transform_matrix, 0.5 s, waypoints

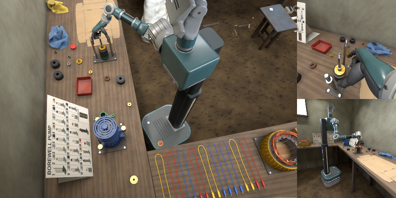R 266 -572 949, 15 48 -86, 95 -30 0, 61, tips 15 -5 123, 16 98 124, 7 44 74, -10 40 66, -22 39 60. Base. Camera 466 403 2036, -23 -37 -90, -87 48 3
matrix: 0.257 0.954 0.153 0.266 0.825 -0.299 0.479 -0.572 0.503 0.003 -0.864 0.949; gripper: 0.061; thumb: 0.015 -0.005 0.123; index: 0.016 0.098 0.124; middle: 0.007 0.044 0.074; ring: -0.010 0.040 0.066; little: -0.022 0.039 0.060
base: 0.000 0.000 0.000

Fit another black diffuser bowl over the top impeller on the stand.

matrix: 0.422 0.874 0.241 0.328 0.754 -0.486 0.441 -0.633 0.503 -0.004 -0.864 0.969; gripper: 0.054; thumb: 0.015 0.000 0.124; index: 0.015 0.094 0.125; middle: 0.007 0.043 0.073; little: -0.021 0.039 0.060
